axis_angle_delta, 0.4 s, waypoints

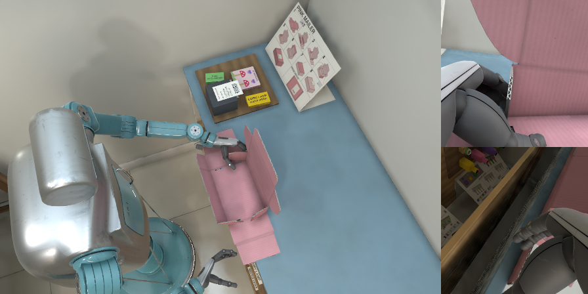R 379 -272 -23, 92 -30 -24, 31 95 0, 91, tips 15 -7 124, 21 100 125, 4 100 126. L 548 102 16, 20 -82 -53, -97 -8 -25, 52, tips 24 -16 124, 21 -85 125, 4 -80 126. Base. Camera 329 -442 1354, 11 43 -90, 94 -33 -4

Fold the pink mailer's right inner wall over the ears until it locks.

right position: 4.2 -1.9 0.5; rotation: 0.00 0.00 1.00 1.0; thumb: 0.0 0.0 0.0; index: 0.1 0.1 0.0; middle: 0.0 0.0 0.0
left position: -0.3 -0.2 -0.6; rotation: 0.91 -0.33 -0.24 0.7; gripper: 5.3; thumb: -0.9 0.3 0.0; index: 0.0 0.2 0.0; middle: 0.0 0.2 0.0
base: 0.0 0.0 0.0
